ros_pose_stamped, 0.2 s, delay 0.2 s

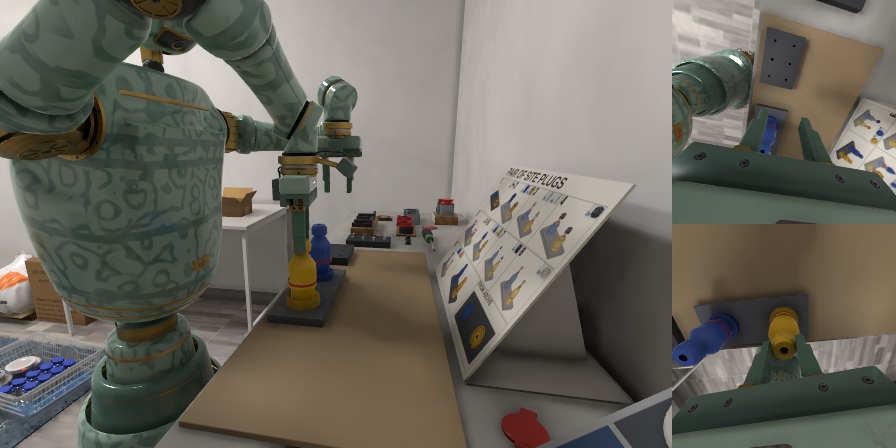R 403 -67 141, 0 0 -100, 13 -99 0, 32. L 423 183 211, 1 0 -100, 100 1 1, 43. Camera 572 -614 303, -19 96 -22, 98 19 -1
right_pose: {position: {x: 0.4027, y: -0.0667, z: 0.1407}, orientation: {x: 0.998, y: 0.066, z: 0.001, w: 0.002}}
right_gripper: {position: 0.0315}
left_pose: {position: {x: 0.4226, y: 0.1827, z: 0.2109}, orientation: {x: 0.704, y: 0.710, z: 0.003, w: 0.001}}
left_gripper: {position: 0.0432}

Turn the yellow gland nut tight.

right_pose: {position: {x: 0.4028, y: -0.0669, z: 0.1401}, orientation: {x: 0.954, y: -0.300, z: 0.000, w: -0.001}}
right_gripper: {position: 0.0217}
left_pose: {position: {x: 0.4226, y: 0.1828, z: 0.2107}, orientation: {x: 0.704, y: 0.710, z: 0.003, w: 0.001}}
